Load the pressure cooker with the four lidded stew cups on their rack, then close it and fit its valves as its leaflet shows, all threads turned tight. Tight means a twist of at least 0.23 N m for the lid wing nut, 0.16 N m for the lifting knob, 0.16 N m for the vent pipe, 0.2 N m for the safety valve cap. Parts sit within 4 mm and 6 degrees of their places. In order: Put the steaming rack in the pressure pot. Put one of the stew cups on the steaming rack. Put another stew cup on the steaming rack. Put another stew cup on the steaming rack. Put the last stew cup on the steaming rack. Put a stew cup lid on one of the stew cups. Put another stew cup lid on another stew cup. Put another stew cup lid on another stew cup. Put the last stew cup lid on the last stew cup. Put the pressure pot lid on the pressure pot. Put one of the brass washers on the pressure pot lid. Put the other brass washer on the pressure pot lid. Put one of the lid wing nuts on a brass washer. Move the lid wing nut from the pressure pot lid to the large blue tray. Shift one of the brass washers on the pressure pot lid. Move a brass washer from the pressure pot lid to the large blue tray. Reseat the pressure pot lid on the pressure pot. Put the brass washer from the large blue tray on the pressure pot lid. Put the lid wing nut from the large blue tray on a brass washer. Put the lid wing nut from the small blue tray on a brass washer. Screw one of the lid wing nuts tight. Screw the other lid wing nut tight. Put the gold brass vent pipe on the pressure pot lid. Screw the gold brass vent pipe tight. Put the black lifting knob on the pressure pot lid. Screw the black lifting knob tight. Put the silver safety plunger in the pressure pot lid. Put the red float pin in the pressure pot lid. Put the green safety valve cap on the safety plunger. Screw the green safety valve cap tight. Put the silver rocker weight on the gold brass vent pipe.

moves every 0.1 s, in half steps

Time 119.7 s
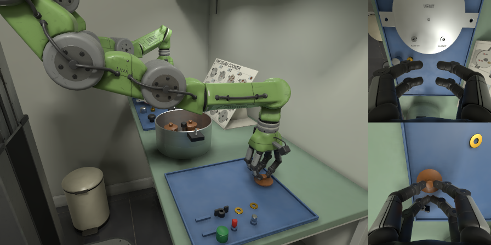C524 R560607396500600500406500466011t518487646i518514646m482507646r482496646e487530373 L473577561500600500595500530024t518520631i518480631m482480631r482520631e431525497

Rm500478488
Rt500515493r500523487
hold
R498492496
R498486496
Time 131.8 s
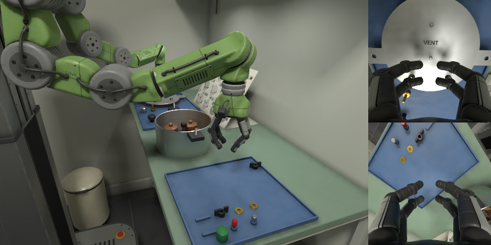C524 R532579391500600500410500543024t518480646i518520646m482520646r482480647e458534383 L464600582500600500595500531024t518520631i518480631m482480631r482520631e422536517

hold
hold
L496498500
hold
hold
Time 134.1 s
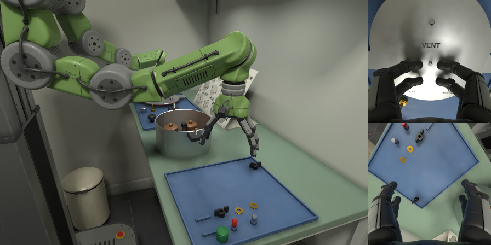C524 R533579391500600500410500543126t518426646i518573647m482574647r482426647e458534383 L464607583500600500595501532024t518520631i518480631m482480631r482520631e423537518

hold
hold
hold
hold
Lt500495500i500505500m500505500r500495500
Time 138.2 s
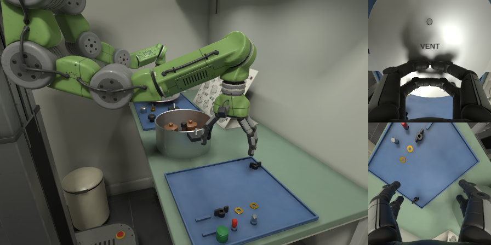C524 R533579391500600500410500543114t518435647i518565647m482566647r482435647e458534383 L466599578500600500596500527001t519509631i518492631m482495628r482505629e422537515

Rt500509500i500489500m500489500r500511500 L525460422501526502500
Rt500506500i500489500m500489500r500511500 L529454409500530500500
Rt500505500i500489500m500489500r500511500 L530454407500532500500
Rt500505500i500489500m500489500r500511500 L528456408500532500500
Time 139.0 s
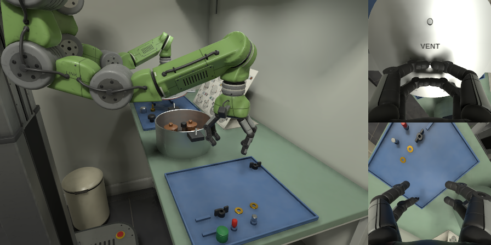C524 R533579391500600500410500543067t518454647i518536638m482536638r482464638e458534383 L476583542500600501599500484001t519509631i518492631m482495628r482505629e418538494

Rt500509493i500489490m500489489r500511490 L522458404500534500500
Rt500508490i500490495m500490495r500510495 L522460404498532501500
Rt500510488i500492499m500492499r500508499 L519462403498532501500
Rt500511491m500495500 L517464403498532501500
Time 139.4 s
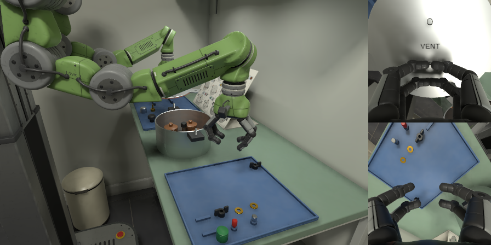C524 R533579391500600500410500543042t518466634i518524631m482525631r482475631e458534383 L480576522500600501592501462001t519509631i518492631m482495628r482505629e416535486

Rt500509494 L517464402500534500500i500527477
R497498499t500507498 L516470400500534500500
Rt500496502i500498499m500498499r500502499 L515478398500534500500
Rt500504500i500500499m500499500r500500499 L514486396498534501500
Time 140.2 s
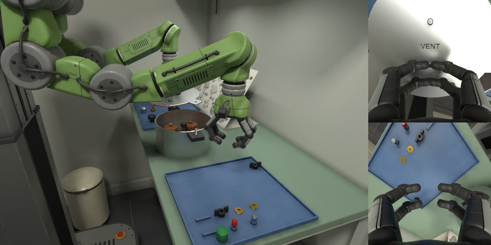C524 R533579391500600500410500543030t518477631i518523630m482523631r482477630e458534383 L486572481499600502564502423001t519509631i518492631m482495628r482505629e412532475

L506502397498534501500
L504504396497534499500
L502504397497534499500
L501504402499534498500
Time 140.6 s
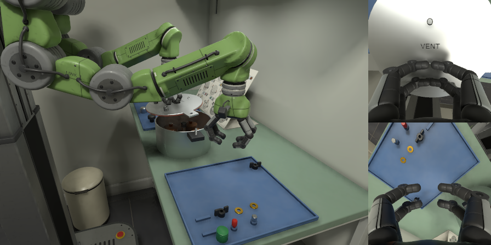C524 R533579391500600500410500543030t518477631i518523630m482523631r482477630e458534383 L486574460499600501543502410001t519509631i518492631m482495628r482505629e413532470

L500508409499534498500
L498514435499522498500
L498516464497510499500
L497510488
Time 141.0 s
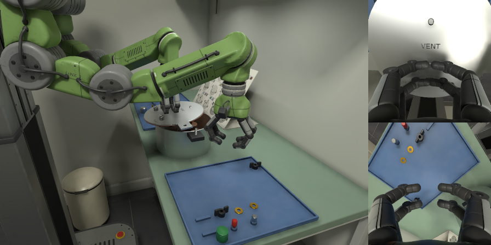C524 R533579391500600500410500543030t518477631i518523630m482523631r482477630e458534383 L486578448499600501531501405001t519509631i518492631m482495628r482505629e415534467

L497504497
hold
hold
hold
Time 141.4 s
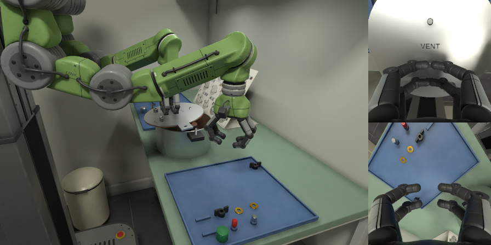C524 R533579391500600500410500543030t518477631i518523630m482523631r482477630e458534383 L486578448499600500531501405001t519509631i518492631m482495628r482505629e414535467

Li501527476
hold
hold
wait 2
R495496504
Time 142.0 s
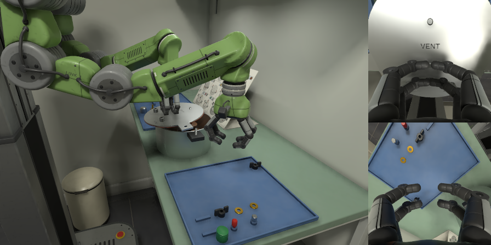C524 R533579391500600500410500543030t518477631i518523630m482523631r482477630e458534383 L486578448499600500531501405001t519509631i518492631m482495628r482505629e414535467

R494496507 L496494502
hold
hold
L498496501
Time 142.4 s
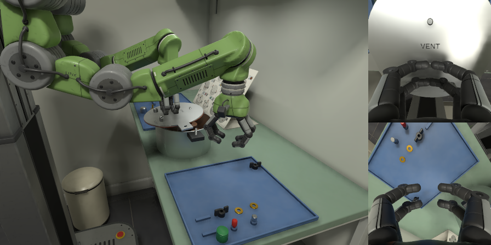C524 R532579392500600500410500543030t518477631i518523630m482523631r482477630e458534383 L486578448499600500531501405001t519509631i518492631m482495628r482505629e414535467

hold
L498494501502502499500
L497492499504502498500
L497490497506502499500
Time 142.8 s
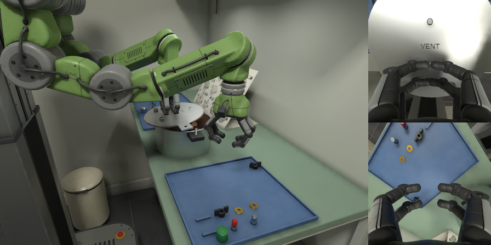C524 R532579392500600500410500543030t518477631i518523630m482523631r482477630e458534383 L486578448499600501530502405001t519509631i518492631m482495628r482505629e414535467

hold
hold
hold
hold
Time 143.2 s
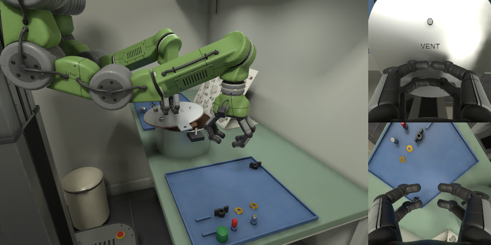C524 R532579392500600500410500543030t518477631i518523630m482523631r482477630e458534383 L486578448499600504530504405001t519509631i518492631m482495628r482505629e415534467

hold
hold
hold
L498494501
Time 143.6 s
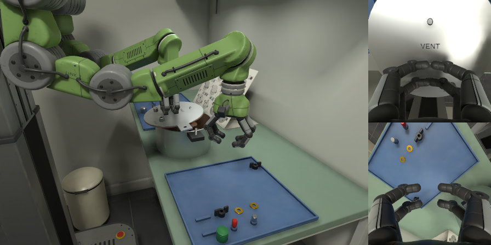C524 R532579392500600500410500543030t518477631i518523630m482523631r482477630e458534383 L486578448499600503530504405001t519509631i518492631m482495628r482505629e415534467

L503496503
L508496503
L511496504i501527475
L509494505
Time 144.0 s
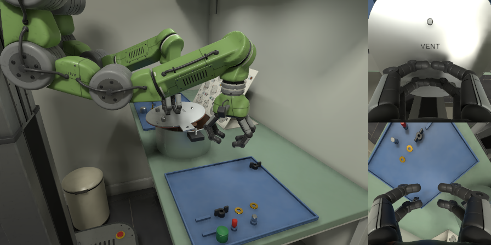C524 R532579392500600500410500543030t518477631i518523630m482523631r482477630e458534383 L488578448499600504530504405001t519509631i518492631m482495628r482505629e416534466

L509494505i501527475
L508494503499500498500i501527475
L508494503i501527475
L509494505i501527475
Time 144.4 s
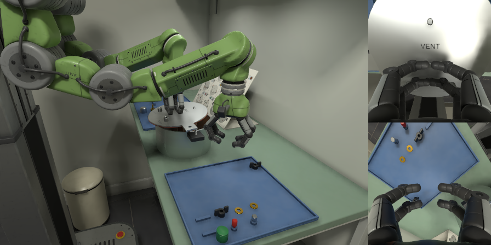C524 R532579392500600500410500543030t518477631i518523630m482523631r482477630e458534383 L490578449499600503530503405001t519509631i518492631m482495628r482505629e418534466

L511494504i501527475
L509496505i501527475
L509496505i501527475
L509494505i501527475
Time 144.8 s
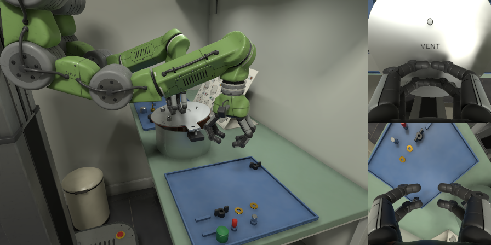C524 R532579392500600500410500543030t518477631i518523630m482523631r482477630e458534383 L493578450499600503530503405001t519509631i518492631m482495628r482505629e420534466

L508494503t499483486i501527475
L508494503i501527475
L508494503i501527475
L503498503i501527475
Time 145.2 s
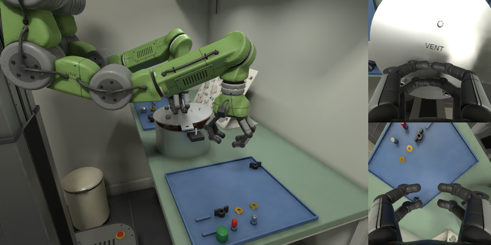C524 R532579392500600500410500543030t518477631i518523630m482523631r482477630e458534383 L495578451499600503530503405001t516510631i518492631m482495628r482505629e422533466

L499502503t502482487i501527476
L498504501
L498506501
L497506499
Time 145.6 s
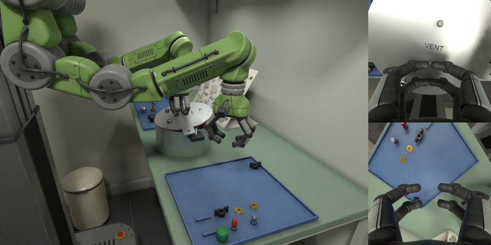C524 R532579392500600500410500543030t518477631i518523630m482523631r482477630e458534383 L495580451499600503530503405001t518509632i518492631m482495628r482505629e422534466

L496506500
L497506499
L498506501
L498506501
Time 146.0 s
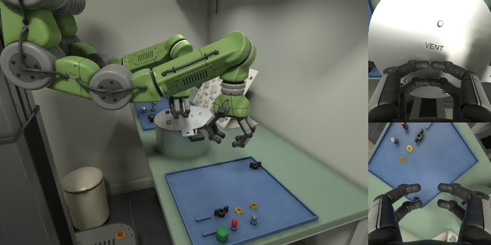C524 R532579392500600500410500543030t518477631i518523630m482523631r482477630e458534383 L495583451499600503530503405001t518509632i518492631m482495628r482505629e422536466

L496506502
L496506502
L496506500
hold
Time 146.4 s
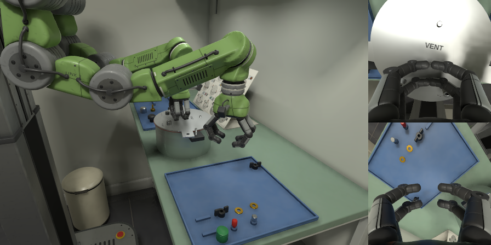C524 R532579392500600500410500543030t518477631i518523630m482523631r482477630e458534383 L495585451499600503530503405001t519509631i518492631m482495628r482505629e422537466

hold
R505498491 L496502502t500486490i501522483m500518487r500481487
R516504480 Lt500495497i500509495m500507496r500493496
R528528464 Lt500501500i500500501m500500501r500500501
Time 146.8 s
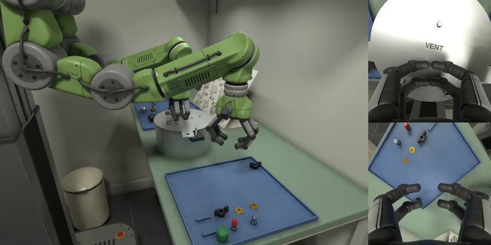C524 R535579389500600500410500543030t518477631i518523630m482523631r482477630e459534382 L495585451499600503530503405002t519510632i518492631m482495629r482506629e422537466

R540554450 Lt500501500i500499500m500499500r500501500
R548576440 L497498499t500502500i500498500m500499500r500501500
R552586434 Lt500502500i500497500m500498499r500502499
R548586440 L498496501t500505499i500494499m500494499r500506499
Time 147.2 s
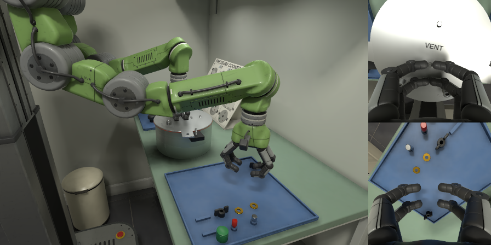C524 R543593378499600500410499543030t518477631i518523630m482523631r482477630e467538379 L495585451499600503530503405007t519512632i518489632m482493629r482508630e422537466

R540576450 L497492503498498501500t500507499i500490498m500490500r500509500
R523556468 L496478511496496500500t500505499i500493499m500491501r500509501
R511536485 L493468525495492498500i500497500
R502518495 L489466561495470498500m500497501r500503501
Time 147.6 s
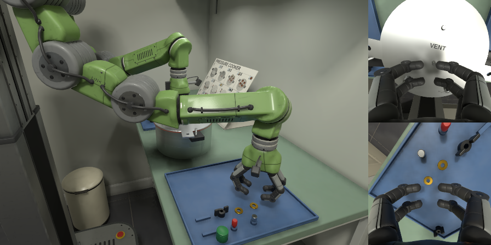C524 R549606370499600500410499543030t518477631i518523630m482523631r482477630e473539376 L495580454500600500534500406021t519518631i518482631m482483630r482517630e421536467

L485476598497446499500
L482484625500428500500
L480486637501424502500
R498500501 L476490643501420502500
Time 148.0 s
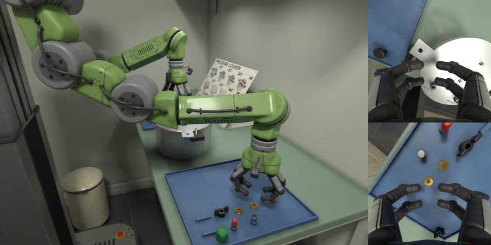C524 R549607370500600500410500543030t518477631i518523630m482523631r482477630e472540376 L493577476500600499570499429020t519518631i518482631m482482630r482518630e418536474

L474492642501420502500
L469494642503420501500
L465494641503420501500e502494536
L462496640503420501500e504494540
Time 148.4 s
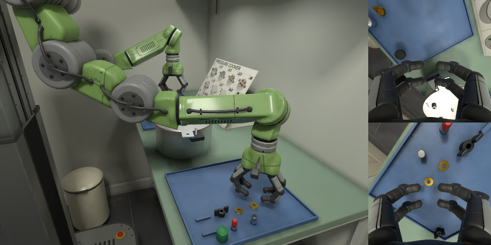C524 R549607370500600500410500543030t518477631i518523630m482523631r482477630e472540376 L487576508500600499599499484020t519518631i518482631m482482630r482518630e417536481

L459498639503422501500
L457502638503422501500
L455502639503420501500
L452502638501420502500
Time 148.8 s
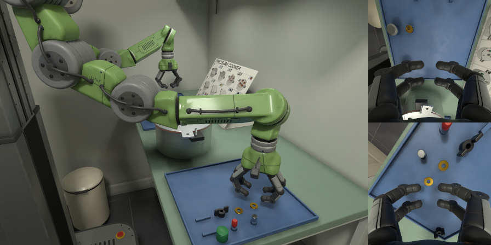C524 R549607370500600500410500543030t518477631i518523630m482523631r482477630e472539376 L479576536500600499592500539020t519518631i518482631m482482630r482518630e419536491

L450502637501420502500
L444504635503420501500
L444506633503422501500
L445506621503428501500
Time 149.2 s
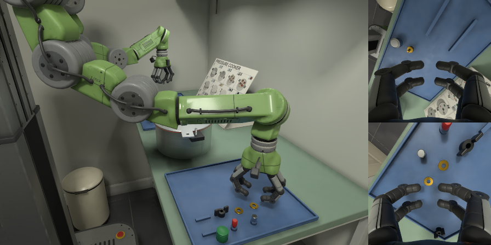C524 R549607370500600500410500543030t518477631i518523630m482523631r482477630e472540376 L469578563500600498558502581020t519518631i518482631m482482630r482518630e421535505

L450506606503436501500
L461504577503452501500
L474502550503470501500
L488500523504484500500
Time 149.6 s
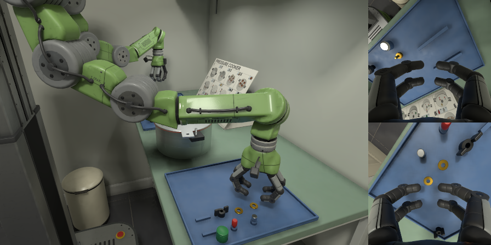C524 R549607371500600500410500543030t518477631i518523630m482523631r482477630e472540376 L463579577500600498533502595020t519518631i518482631m482482630r482518630e421534515

L496498506
hold
hold
hold
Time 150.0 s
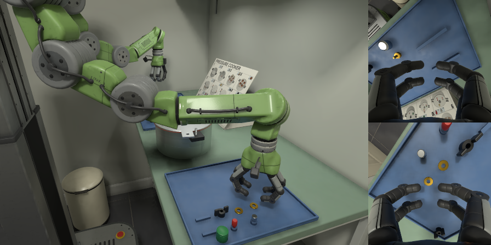C524 R549607370500600500410500543030t518477631i518523630m482523631r482477630e472540376 L462579578500600500530500595020t519518631i518482631m482482630r482518630e421534515

hold
hold
R499500498 L498500496
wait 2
R499498498
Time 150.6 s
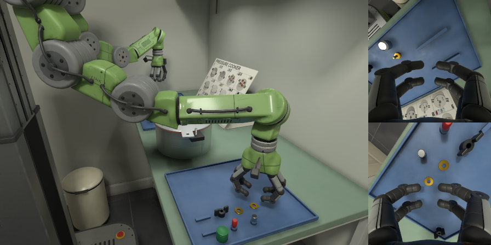C524 R550607370500600500410500543030t518477631i518523630m482523631r482477630e472539376 L462579578500600500530500595020t519518631i518482631m482482630r482518630e421534515

hold
Lt500502503i500498502m500498503r500502503
Lt500513511i500486511m500486511r500514511
Lt500533517i500466517m500466517r500534517
Lt500544513i500457514m500457514r500543514
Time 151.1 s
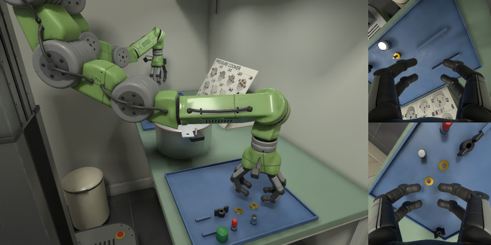C524 R550607370500600500410500543030t518477631i518523630m482523631r482477630e473539376 L462579578500600500530500595066t519541646i518459646m482460646r482540646e421534515

Lt500536505i500463505m500463505r500538505
Lt500524499i500475499m500475499r500526499
Li500487498m500487498
hold
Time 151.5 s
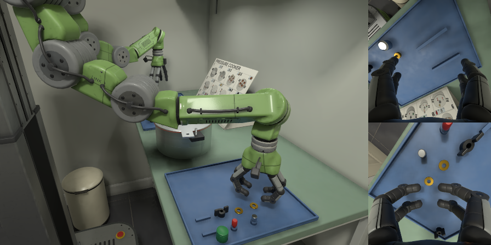C524 R550607370500600500410500543030t518477631i518523630m482523631r482477630e473539376 L462579578500600500530500595126t519574647i518426647m482426647r482574647e421534515

hold
R497506499500498500500
R500516500
R500526500
R500530500
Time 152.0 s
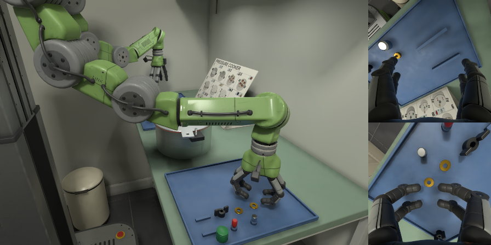C524 R550610371500600500409500542030t518477631i518523630m482523631r482477630e473540376 L462579578500600500530500595126t519574647i518426647m482426647r482575647e421534515

R497528499
R499520498
R499510498501500497500
hold
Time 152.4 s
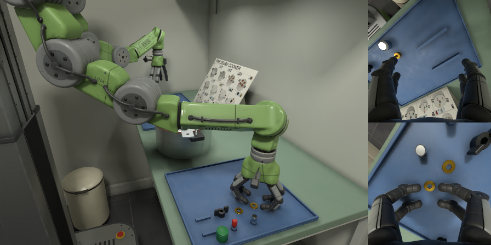C524 R550614370500600500409500542029t518477631i518523630m482523630r482477630e474541376 L462579578500600500530500595126t519574647i518426647m482426647r482575647e421534515

hold
hold
R497504499m500501500
R497506499i500500501
Rm500501501
R497506499i500500501
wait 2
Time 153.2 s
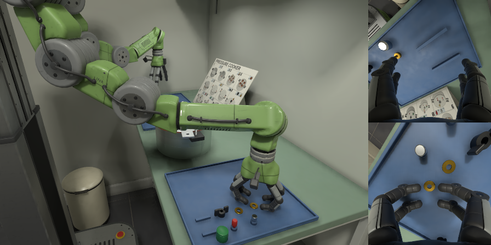C524 R550614371501600500409500542030t518477630i518523630m482523630r482477630e474541376 L462579578500600500530500595126t519574647i518426647m482426647r482575647e421534515

Rt500504501i500496501m500496501r500504501
hold
Rt500504500i500495500m500495500r500505500
Rt500503500i500495500m500495500r500505500
Rt500503500i500495500m500495500r500505500
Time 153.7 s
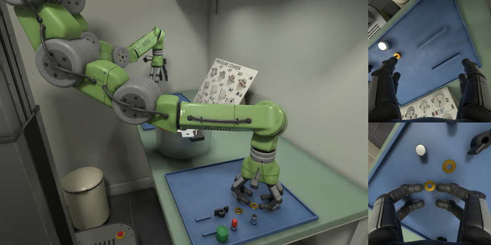C524 R550614371501600500409501542021t518481631i518518630m482518630r482482631e474541376 L462579578500600500530500595126t519574647i518426647m482426647r482575647e421534515

Ri500495500m500495500r500505500
Rt500503500i500495500m500495500r500505500
Rt500503500i500495500m500495500r500505500
Rt500499500i500501500m500495500r500505500
